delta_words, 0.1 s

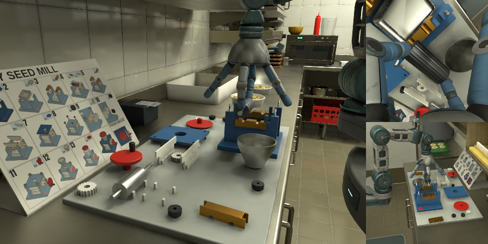R 172 175 774, -1 100 0, -38 0 -92, 76, tips 0 -47 157, 109 0 151, 0 49 157, -109 0 151. Base. Camera 1199, 0 30 95, 100 -1 0

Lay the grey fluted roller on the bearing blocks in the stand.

R right 35 up 2 away 38 tipaway 0 close 15t500516496i500500500m500476494r500500500 B500500500
